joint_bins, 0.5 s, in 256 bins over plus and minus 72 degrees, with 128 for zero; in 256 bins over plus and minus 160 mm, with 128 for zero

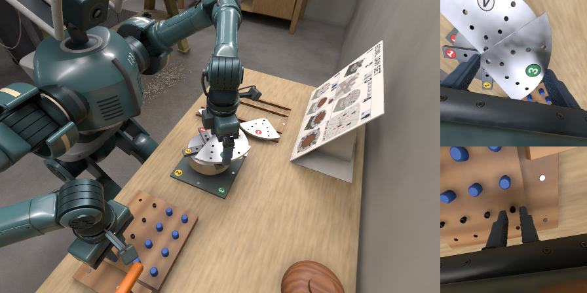R joints 130 81 -121 127 -80 94 -135, 334 -337 56, -1 0 -100, 0 -100 0, 19. L joints 123 6 -107 81 -55 84 -72, 440 -30 147, 0 1 -100, 64 -77 0, 98. Torso joints 255. Base. Camera 592 -429 617, -24 62 -75, 91 41 5

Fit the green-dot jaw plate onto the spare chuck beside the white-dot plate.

128 128 128 128 128 128 128 45 126 124 126 126 128 125 135 206 128 128 128 128
